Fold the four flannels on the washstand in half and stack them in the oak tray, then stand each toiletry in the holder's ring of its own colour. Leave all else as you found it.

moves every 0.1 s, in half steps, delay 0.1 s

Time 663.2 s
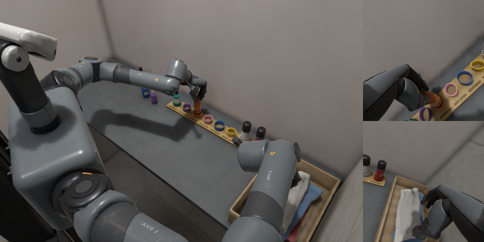C547 R563682360500600500594500534058t517509624i527584625m506584625r484584621e507608272 L511704479500600500427500432010t517468624i524443625m506440624r487447621e403661477

L500510500
L498510499
L498512499
L500510500
L500510500
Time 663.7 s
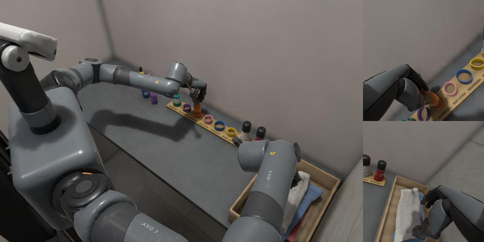C547 R563682360500600500594500534058t517509624i527584625m506584625r484584621e507608272 L511707478499600500427499432010t517468624i524443625m506440624r487447621e403662476

L500510500
L500508500t501489497i500505498
L500504500
L500502500t501488496
L498502499
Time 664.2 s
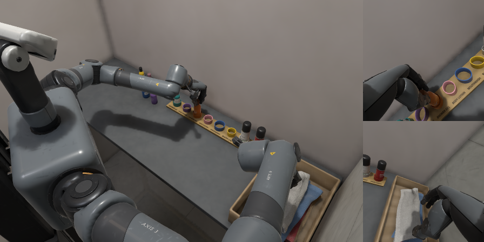C547 R563682360500600500594500534058t517509624i527584625m506584625r484584621e507608272 L511709478500600500427500432010t517468624i524443625m506440624r487447621e403663476

L498502499
L500502500t500489497
L500502500
L500502500
L500502500
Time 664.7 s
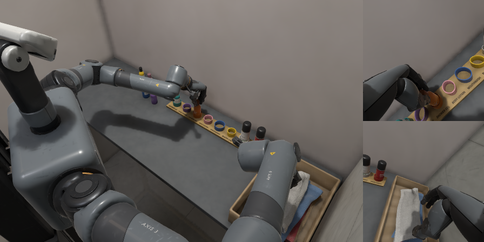C547 R563682360500600500594500534058t517509624i527584625m506584625r484584621e507608272 L511710478500600500427500432010t517468624i524443625m506439624r487447621e403663476

L500502500
L498502499
L498504499t501488496m500507497
L500500500t501487496i500506498
hold
hold
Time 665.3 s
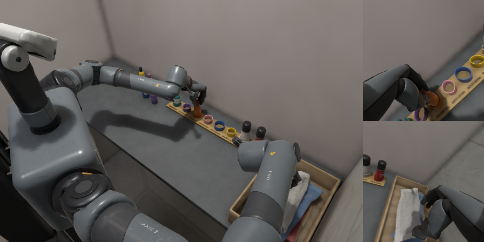C547 R562682359500600500594500534058t517509624i527584625m506584625r484584621e507608272 L511710478500600500427500432010t517467623i524443625m506439624r487447621e403663476

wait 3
Lt501488497i500505499m500506498
Lt501495499i500502499m500503499
Lt500501500i500499500m500499500
Lr500499500
Lt500502500i500498500m500498500r500498500
Lt500502500i500498500m500498500r500497500
Lt500504500i500496500m500496500r500495500
Lt500508500i501488500m500491500r499485500
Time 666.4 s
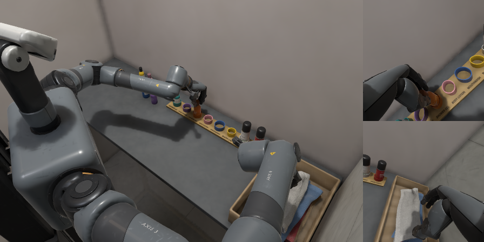C547 R563682359500600500594500534058t517509624i527584625m506584625r484584621e507608272 L511710478500600500427500432016t517470624i525440625m506437624r487445621e403663476

Lt500509500i501487500m500491500r499487500
hold
Lt500503500r499493500
Li500499500
hold
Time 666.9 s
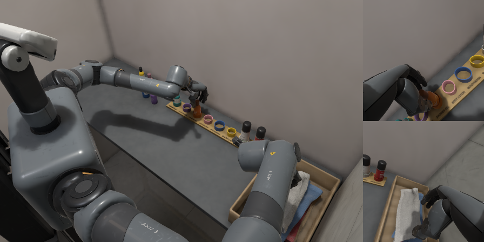C547 R563682359500600500594500534058t517509624i527584625m506584625r484584621e507608272 L511710478500600500427500432036t517479624i526427625m506427624r485429621e403663476

L500494500
L500486500r500499500
L500478500
L500472500
L500468500
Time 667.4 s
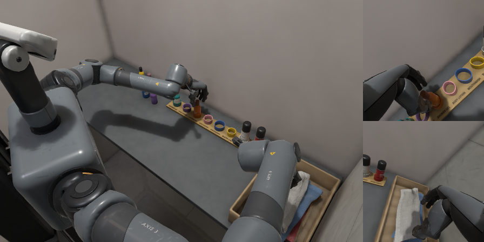C547 R563682359500600500594500534058t517509624i527584625m506584625r484584621e507608272 L511707478500600500427500432036t517480624i526427625m506427624r485427621e403662477

L498468499
L500476500
hold
hold
hold
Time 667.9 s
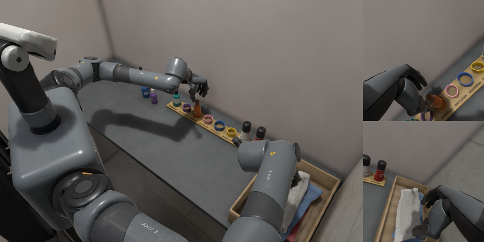C547 R563682359500600500594500534058t517509624i527584625m506584625r484584621e507608272 L511701478500600500427500432036t517480624i526427625m506427624r485427621e403660477

L495494503500498500500t500501500i500499500m500499500r500499500
L490488505
L485482508500496500500
L482480511500494500500
L479480516500492500500
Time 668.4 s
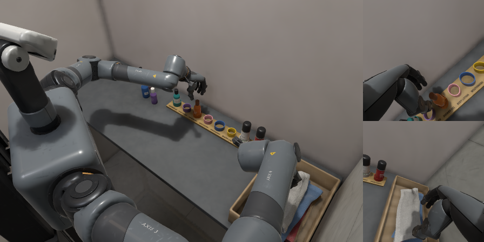C547 R563682359500600500594500534058t517509624i527584625m506584625r484584621e507608272 L508697480500600500429500429038t517480624i526426625m506426624r485426621e401658478

L474484518500490500500
L469488524500488500500
L464492527500484500500
L457494532500482500500e465480504
L453496536500480500500e462476504
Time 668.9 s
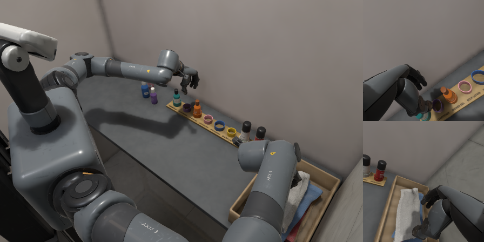C547 R563682359500600500594500534058t517509624i527584625m506584625r484584621e507608272 L499695487500600500439500421038t517480624i526426625m506426624r485426621e393655479

L451496539500480500500
L448498540500480500500
L448496540502478501500
L448496542502478501500
L450498544500480500500
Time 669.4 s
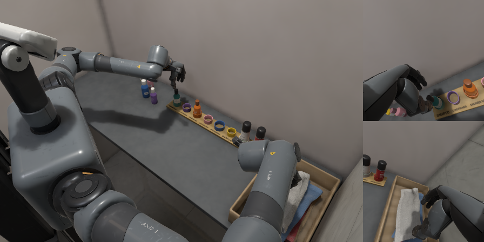C547 R562682360500600500594500534058t517509624i527584625m506584625r484584621e507608272 L486694498500600500456500410038t517480624i526426625m506426624r485426621e382649479

L451498545500480500500
L451498545500480500500
L453500546500478500500e474472496
L454500548500478503500
L457500547502480501500
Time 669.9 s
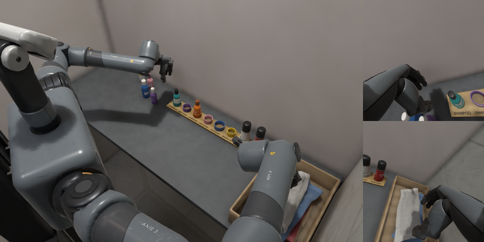C547 R562682360500600500594500534058t517509624i527584625m506584625r484584621e507608272 L473693510500600500474500403038t517480624i526426625m506426624r485426621e374642478

L457500550500480500500
L457500550500478500500
L457500553500478500500
L457500553502480501500e493482499
L458502556502480501500
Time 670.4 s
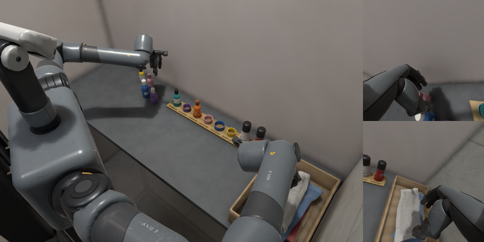C547 R562682360500600500594500534058t517509624i527584625m506584625r484584621e507608272 L461694525501600500493500400038t517480624i526426625m506426624r485426621e370638477

L458502556500480500500
L459502554500478500500
L459502554502478501500
L462502551502480501500
L463502550500480500500
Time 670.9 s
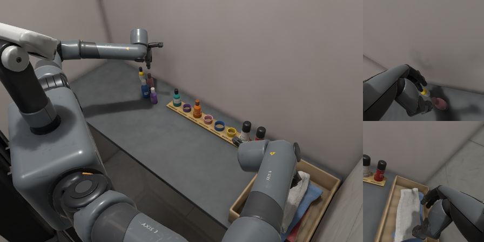C547 R562682360500600500594500534058t517509624i527584625m506584625r484584621e507608272 L450694540500600500513500401038t517480624i526426625m506426624r485426621e369638477

L464502545500478500500
L467504542500480500500
L470506538500482500500
L474508530502484501500
L479516524502490501500
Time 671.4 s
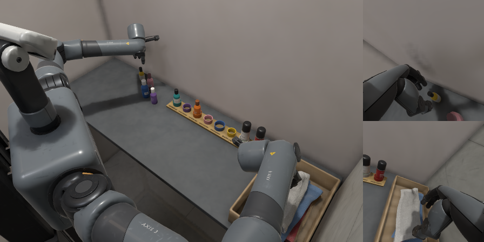C547 R562682360500600500594500534058t517509624i527584625m506584625r484584621e507608272 L441695551500600500531500405038t517480624i526426625m506426624r485426621e371640477

L482526519500494500500
L486532514500496500500
L490530512
L492524509502498501500
L495518506
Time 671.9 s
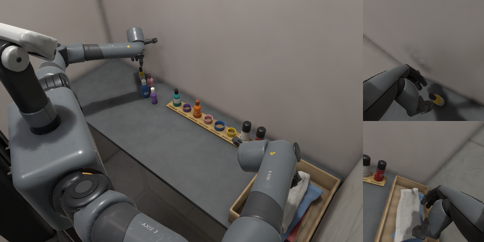C547 R562682360500600500594500534058t517509624i527584625m506584625r484584621e507608272 L438703555500600500534500406038t517480624i526426625m506426624r485426621e372644477

L497510503
hold
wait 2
L500502500
L500508503
L500514503498498499500
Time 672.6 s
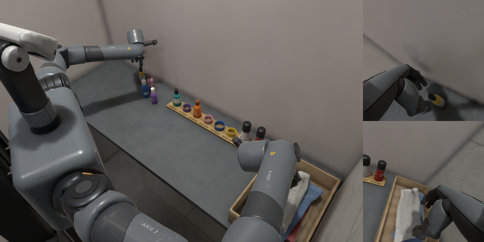C547 R562682359500600500594500534058t517509624i527584625m506584625r484584621e507608272 L437705555500600500534500406038t517480624i526426625m506426624r485426621e373646477

L500518503e503500500
L500520500e503502500
L500518500
L500520500
L500518500
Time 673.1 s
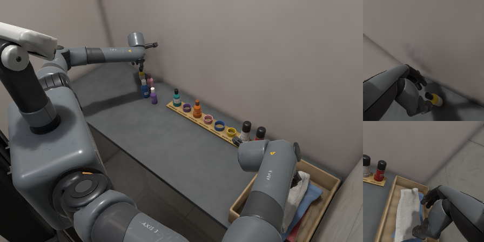C547 R562682360500600500594500534058t517509624i527584625m506584625r484584621e507608272 L438709556500600499535499406038t517480624i526426625m506426624r485426621e374647477

L500520500
L500520500
L500516500
L498510499
L498506499
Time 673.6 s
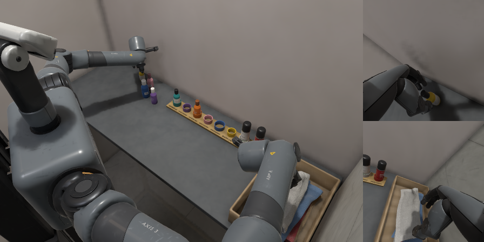C547 R563682360500600500594500534058t517509624i527584625m506584625r484584621e507608272 L438714556500600499535499406038t517480624i526426625m506426624r485426621e375650477

L500502500
L500500500
Lt500497500i500503500m500503500r500503500
Lt500496500i500502500m500501500
Lt501491499i500505499m500502500r500503500
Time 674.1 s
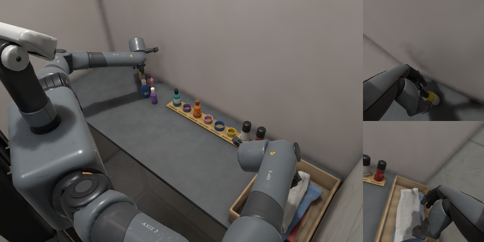C547 R563682360500600500594500534058t517509624i527584625m506584625r484584621e507608272 L438715556500600499535499406034t517478624i526428625m506428624r485428621e375650477

Lt500498500i500501500
Lt500495499i500504500m500502500r501506500
Lt499500500i500501500r500503500
Lt500497500i500505500m500505500r501506500
Lt500497500i500505500m500505500r501506500
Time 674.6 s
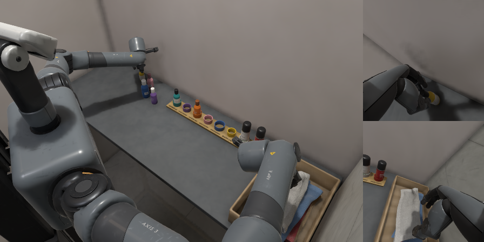C547 R563682360500600500594500534058t517509624i527584625m506584625r484584621e507608272 L438715556500600499535499406026t517473623i525432625m506430624r486433621e375650477

Lm500505500
Lt500497500i500505500m500505500r501506500
Lt500497500i500505500m500505500r501506500
Li500505500m500505500r501506500
Lt500497500i500505500m500505500r501506500
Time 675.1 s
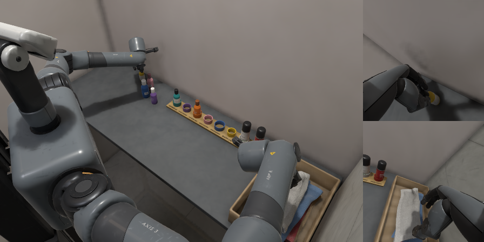C547 R563682360500600500594500534058t517509624i527584625m506584625r484584621e507608272 L438715556500600499535499406013t517469623i525440625m506438625r487443621e375650477

Lt500497500i499505500m500505500r501506499
Lt500501500m500505500
Lt500498499i500502499m500501499r500501500
Lt501492498i500504498m500501499
Lt502485496i500505498
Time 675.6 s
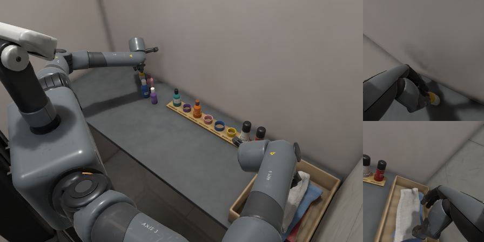C547 R563682359500600500594500534058t517509624i527584625m506584625r484584621e507608272 L438715556500600499535499406010t517469623i524443625m506442625r487448621e375650477

Li500506498m500502499
Li499507497m500504498
Li499508497m500505498r500501500
Lt501490497
Li499507498
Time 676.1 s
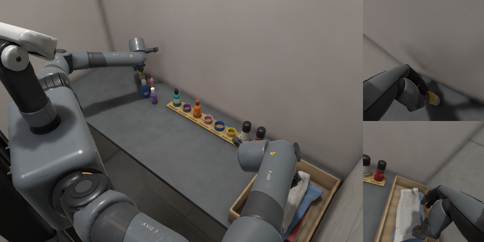C547 R563682360500600500594500534058t517509624i527584625m506584625r484584621e507608272 L438715556500600499535499406008t517466623i524443624m506441625r487448621e375650477

hold
L500494500
L500488500
L500484500
L500482500
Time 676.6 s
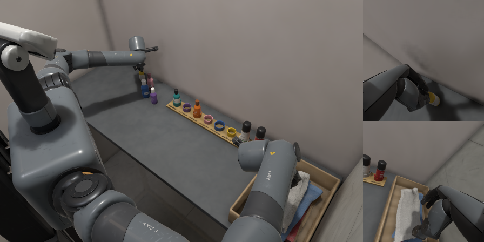C547 R563682360500600500594500534058t517509624i527584625m506584625r484584621e507608272 L438713556500600499535499406008t516466623i524443625m506441625r487448621e375649477

L500476500t502489497
L500474500502502501500
L498470499i499508497
L498468499t502488496m500505498
L500464500
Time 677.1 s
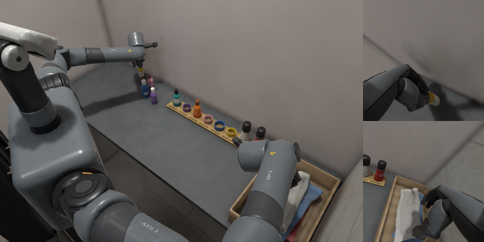C547 R563682360500600500594500534058t517509624i527584625m506584625r484584621e507608272 L437706556500600500534500406008t517466623i524443625m506441625r487448621e373645477

L500462497
L500458497
L501450496500502500500e493468502
L505446488e490464499
L506442484500502500500e492460501
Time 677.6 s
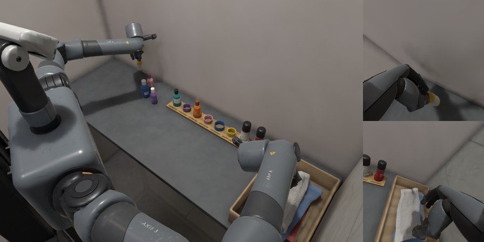C547 R562682360500600500594500534058t517509624i527584625m506584625r484584621e507608272 L438694554500600500533500406008t517466623i524443625m506441625r487448621e371638477

L510448479500502500500e493466499
L512460476500504500500e493476499
L516476475500508500500e493488499
L519490474500512500500e491494498
L523496473500514500500e493496499
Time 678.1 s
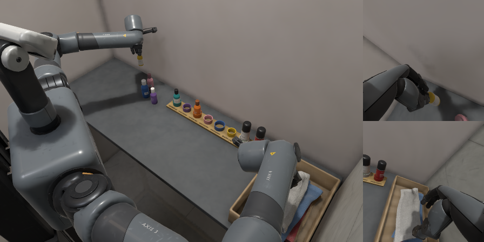C547 R562682359500600500594500534058t517509624i527584625m506584625r484584621e507608272 L442685548500600501528501404008t517466623i524443625m506441625r487448621e369633477

L527496471500516500500e496496499
L531496466498516499500e496494499
L532496462498514499500
L535496459500514500500
L538496459500516500500
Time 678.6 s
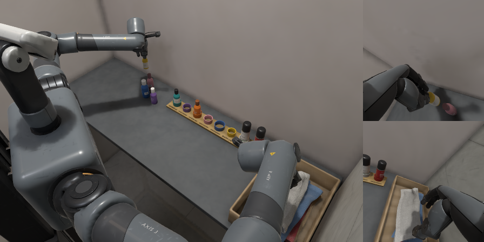C547 R563682360500600500594500534058t517509624i527584625m506584625r484584621e507608272 L450684538500600501514501401008t517466623i524443625m506441625r487448621e369632476

L539500457500516500500
L540498453500516500500
L541498451498514499500
L544498451498514499500
L546498450500516500500
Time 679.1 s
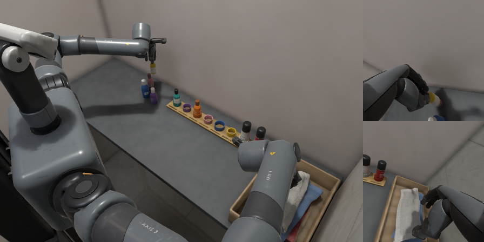C547 R562682359500600500594500534058t517509624i527584625m506584625r484584621e507608272 L461683526501600500500500400008t517466623i524443625m506441625r487448621e371634478

L546498450500516500500
L547498448500514500500
L547498448500514500500
L546500450498516499500
L546500450498516499500
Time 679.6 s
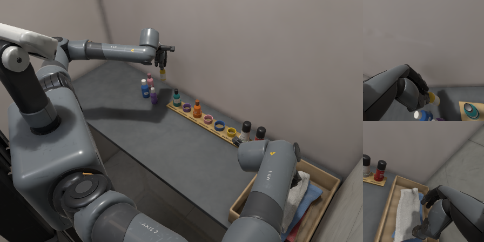C547 R563682359500600500594500534058t517509624i527584625m506584625r484584621e507608272 L474683512500600501485501401008t517466623i524443625m506441625r487448621e378640479

L546498450500516500500
L544498451500514500500e535516506
L544500451498514499500
L542500454500516500500
L542500457500516500500
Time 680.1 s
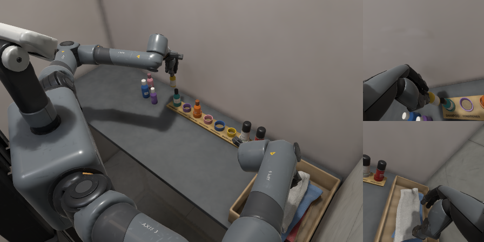C547 R563682359500600500594500534058t517509624i527584625m506584625r484584621e507608272 L486683498500600501471501404008t517466623i524443625m506441625r487448621e387646481

L542500457498514499500
L541500458500514500500
L542500460500514500500
L544500461500516500500
L547500461500516500500
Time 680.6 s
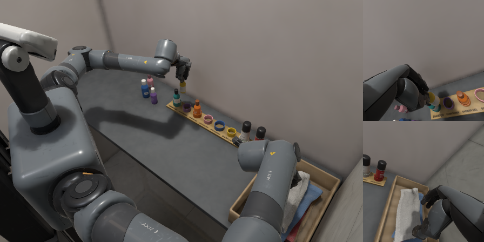C547 R563682359500600500594500534058t517509624i527584625m506584625r484584621e507608272 L497683487500600501458501409008t517466623i524443625m506441625r487448621e398651481

L547500461498514499500
L545500462498514499500
L545498462500516500500
L547500461500516500500
L548500462500514500500e543502492
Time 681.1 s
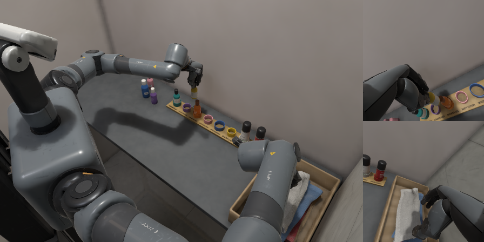C547 R563682360500600500594500534058t517509624i527584625m506584625r484584621e507608272 L512683476500600500445500417008t517466623i524443625m506441625r487448621e410655479

L547500464498514499500
L545500465498514499500
L544502464500514500500
L544500464501514498500
L544502464501516498500
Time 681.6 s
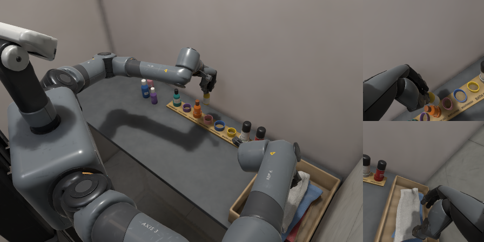C547 R563682360500600500594500534058t517509624i527584625m506584625r484584621e507608272 L523684467500600500435500424008t517466623i524443625m506441625r487448621e421656476

L545502465500516500500
L545504462500514500500
L547510461498512499500
L548516459498514499500
L545520462500514500500
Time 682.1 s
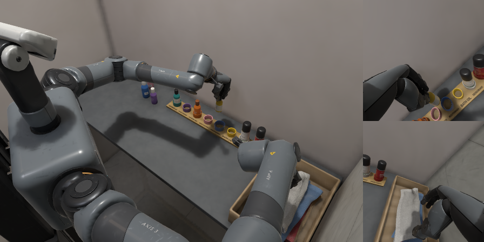C547 R563682360500600500594500534058t517509624i527584625m506584625r484584621e507608272 L536686457500600500425500433008t517466623i524443625m506441625r487448621e433657470

L540524466501512498500
L536526470500510497500e527502484
L529526475500510500500
L521526481500510500500
L516524487498508499500
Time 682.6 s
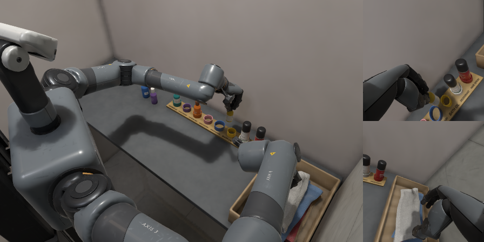C547 R563682359500600500594500534058t517509624i527584625m506584625r484584621e507608272 L545693449500600500419500441008t517466623i524443625m506441625r487448621e439658466

L511524491498506499500
L505524494501504498500
L503524497
L503524497t503489497m500506497
L501522498
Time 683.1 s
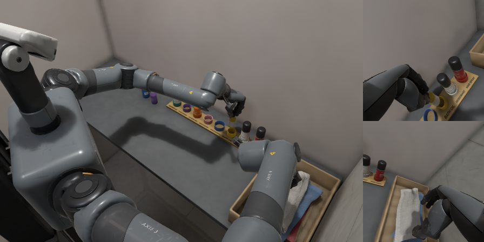C547 R563682359500600500594500534058t517509624i527584625m506584625r484584621e507608272 L547700448500600501417501444008t517466623i524443625m506441625r487448621e440661464

L500520497
L500518500
L500514500
hold
hold
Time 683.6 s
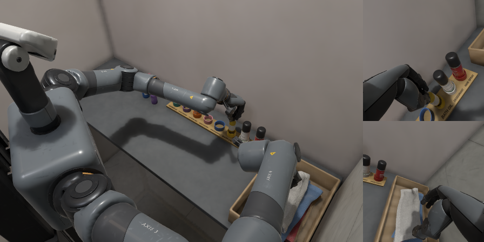C547 R563682360500600500594500534058t517509624i527584625m506584625r484584621e507608272 L547704447500600500417501444008t518467623i524443625m506442624r487448621e440662463

hold
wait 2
L502500501
Lt501488497m500504499
L502502501
L500504500
